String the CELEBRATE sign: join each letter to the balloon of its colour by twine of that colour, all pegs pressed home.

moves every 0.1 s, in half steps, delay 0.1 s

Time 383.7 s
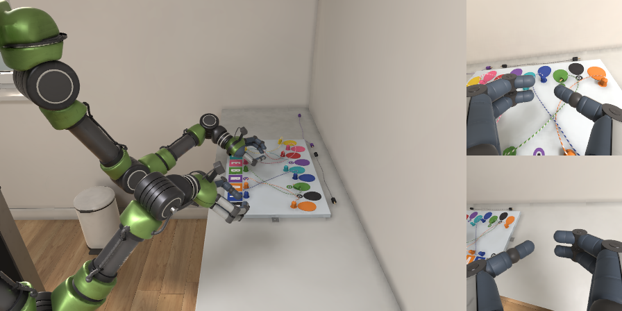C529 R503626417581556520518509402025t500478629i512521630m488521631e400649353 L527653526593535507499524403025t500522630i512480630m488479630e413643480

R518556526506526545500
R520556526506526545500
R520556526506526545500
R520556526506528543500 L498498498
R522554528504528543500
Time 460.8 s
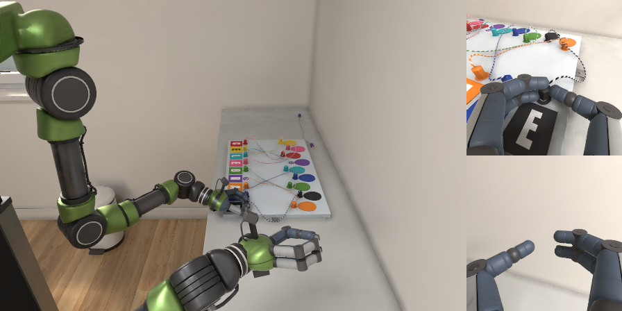C529 R536610369598482509502464407025t500478630i512521631m488521630e406651329 L509681489589534530529506405006t500515628i512497629m488487631e392651430

L496496498t500504501i500488502m500496500
L496488498500500502500t500507501i500483502m500493500
L499470494497500510500t500507501i500484502
L505450488496500518500i500489500
L512452477494500526500i500496500
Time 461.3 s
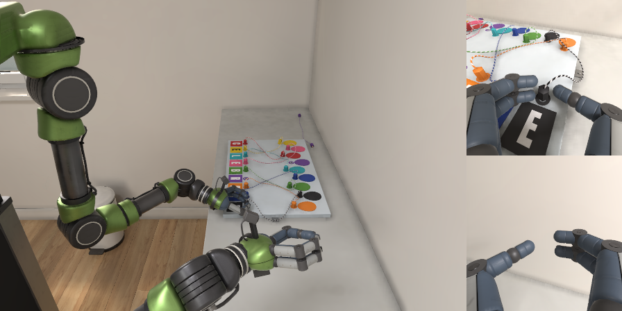C529 R536610369598482509502464407025t500479630i512521631m488521630e406651329 L509678488588539529529506404024t500521630i512480631m488480631e392651430

L517466469494500528500
L515490471
L510508483497500512500
L503524494
L500530502
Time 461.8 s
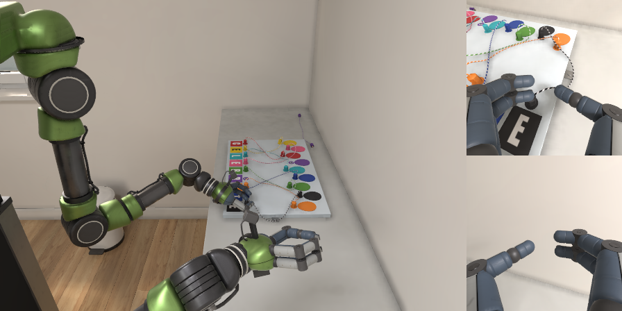C529 R536610369598482509502464407025t500479630i512521631m488521630e406651329 L511675484582550528528507404026t500522630i512479631m488480631e393651432

L500532504
L501528506
L499528506m500497503
L495528508m500496505
L492526501m500495506
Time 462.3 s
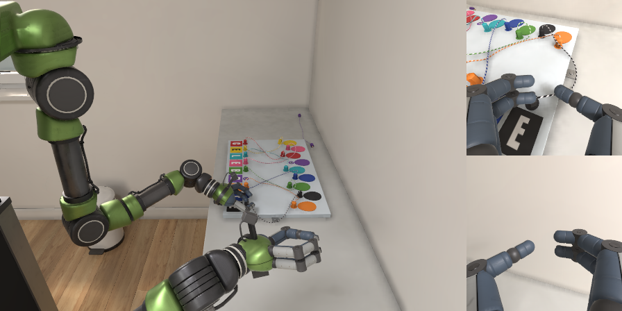C529 R535610368598482509502464407025t500479630i512521631m488521630e406651329 L512677485582550529528508404024t500522630i512479631m488483627e394651432

L490524495m500494506
L495518492m500493506
L499518492m500493506
L500518496m500493506
L500518502m500494506
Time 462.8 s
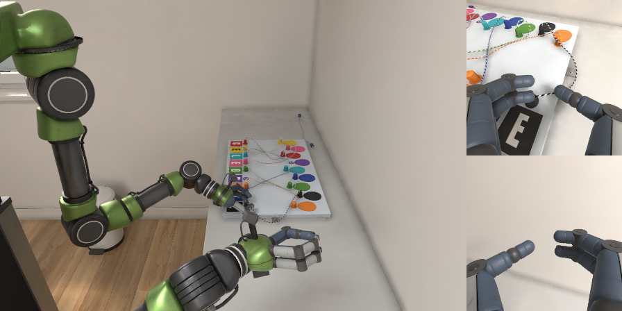C529 R535610368598482509502464407025t500479630i512521631m488521630e406651329 L511677484582550529528508404026t500522630i512479631m488480629e393651432

hold
hold
hold
Lm500494506
hold
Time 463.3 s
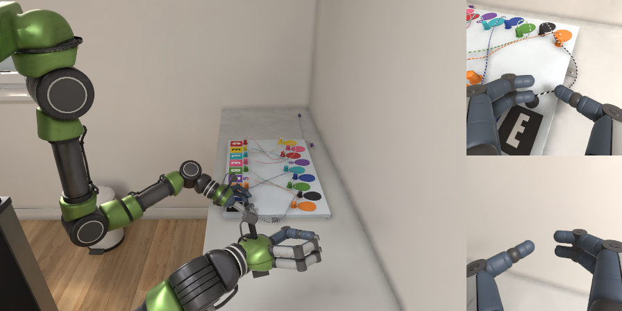C529 R535610369598482509502464407025t500479630i512521631m488521630e406651329 L511677484582550529528508404025t500522630i512479631m488480630e393651432

hold
R476514502498500502500 L498508500498500500500t500504500i500496500m500488506
R450530502497498506500 L496496498500500500500m500487506
R416552499495496510500 L488490497m500486506
R392566495493496513500 L480482494m500488504
R378580489491496515500 L467468491m500497500
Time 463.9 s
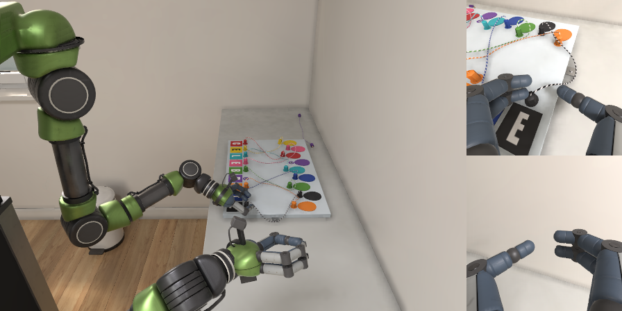C529 R528615369598486510504462407025t500479630i512521631m488521630e399652328 L511677484581551529529508405036t500526630i512476631m488469635e392651431

R375590485490496519500 L459456486500502498500m500506496
R381600480490494521500 L467454487510508499500m500508496
R387604478490494523500 L483460488520516500500m500506497
R394608477488494525500 L497466492530526501500m500503498
R396610477488496527500 L505470492534532499500
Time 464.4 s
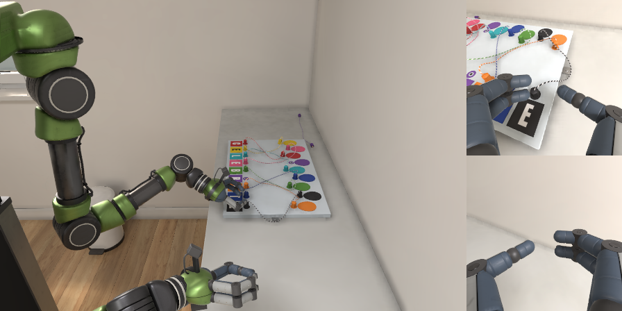C529 R503636365599501514514457411025t500479630i512521631m488521630e369647320 L505669482584548527522516404034t500526630i512475631m488474631e389650428

R396610477488496527500 L509472493536534499500
R394610477488496527500 L513474489538536499500
R392608474488494527500 L519476488538536499500
R392608474487494529500 L523478486538536499500
R390606476487494529500 L527484486538536499500
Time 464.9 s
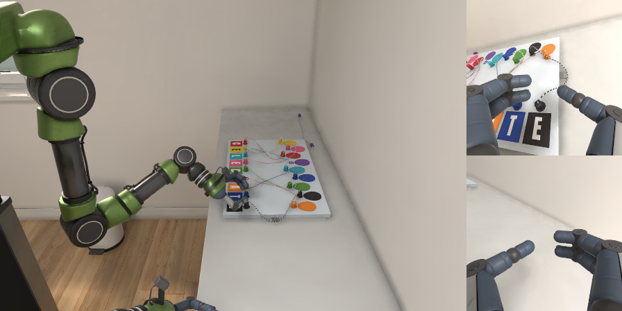C529 R482658360596521517525453415025t500479630i512521631m488521630e349638315 L508664480589542518500540408034t500526630i512475631m488475631e394651432

R390604476485494529500 L531488489538536499500
R388604476485492529500 L533490487538536501500
R386602476485492529500 L535492487538536501500
R385602478487492529500 L533494487538536501500
R385600478487494529500 L535496487538536501500
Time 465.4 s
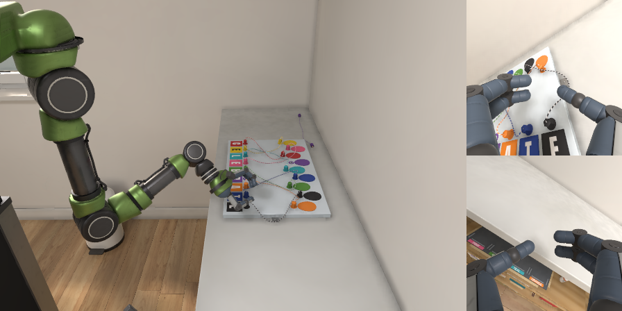C529 R461679356590540518538451421025t500479630i512521631m488521630e336627313 L515662477592539506479562424034t500526630i512475631m488475631e400651438

R385600478487494531500 L535496485538538501500
R386598476487492529500 L537498485538538501500
R392592476490492527500 L537498485538538501500
R401582479492494525500 L537498487538536501500
R419566485492494521500 L537500487538536503500
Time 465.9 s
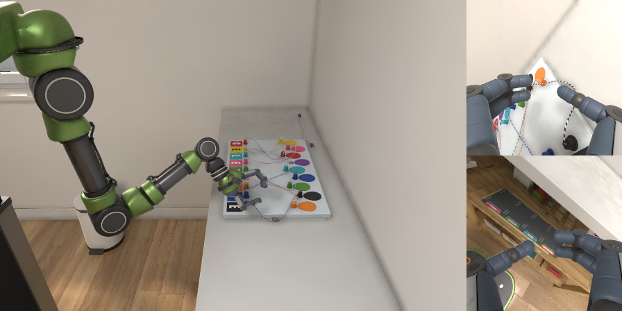C529 R439698352580558518550454427025t500479630i512521631m488521630e328619314 L522661474592539493462578450034t500526630i512475631m488475631e408651443

R437550488495496516500 L537500487538538503500
R461532493495498510500 L539500485536538503500
L537500485536538503500
L539498485536538503500
L537498485536538503500
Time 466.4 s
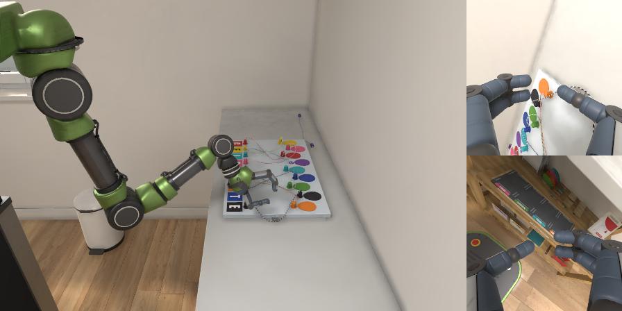C529 R431705350575564518555455429025t500479630i512521631m488521630e326617315 L529661471588544481453585478034t500526630i512475631m488475631e416650446

L537500485536538505500
R500500500500500500500 L537500487536538505500
L539498487538538507500
L539498485537538509500
L539498485535538509500
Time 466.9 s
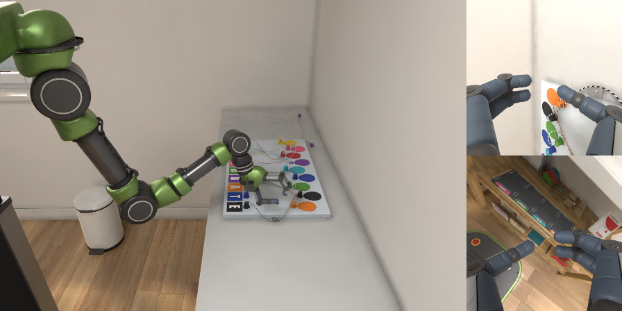C529 R431705350575564518555455430025t500479630i512521631m488521630e326617315 L537662468579554470448584516034t500526630i512475631m488475631e428646450

L537498485535538509500
L537498485535538511500
L537498485535538511500
Re499500508 L537498485535538513500
L537500485533538513500
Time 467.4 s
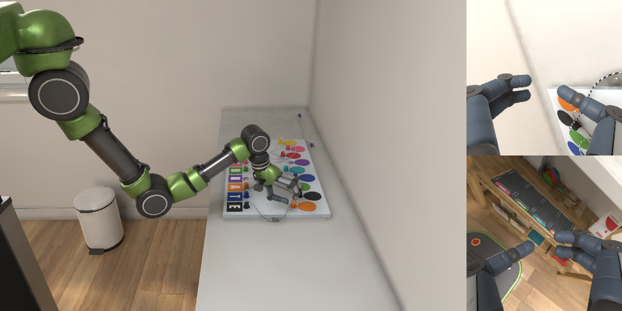C529 R431705350575564518555455430025t500479630i512521631m488521630e326617315 L544662466567566466451574545034t500526630i512475631m488475631e437643451

L536500483533536515500
L535500485535536515500
L536498483535536517500
L536500483535536517500
L536500483533536517500
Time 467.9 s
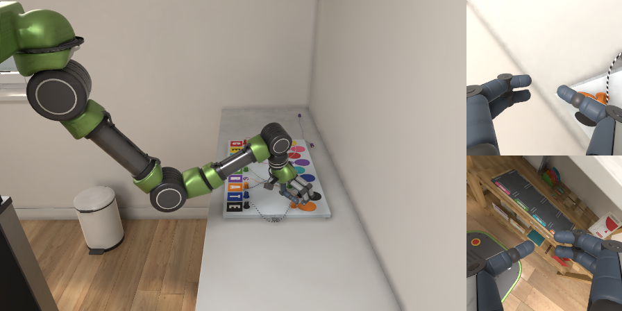C529 R431705350575564518555455429025t500479630i512521631m488521630e326617315 L552663462549581468460554574034t500526630i512475631m488475631e451635449

L536502483532536519500
L534502483534536519500
L534504483534536519500
L534504483534536519500
L534506483534536519500
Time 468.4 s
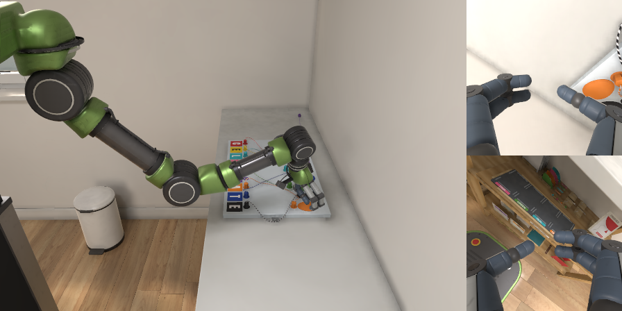C529 R431705350575564518555455429025t500479630i512521631m488521630e326617315 L558664460533591476473533590034t500526630i512475631m488475631e460629446

L534508483534536519500
L531510485532536519500
L529510487531532517500
L525508486529530517500
L519506488523524512500
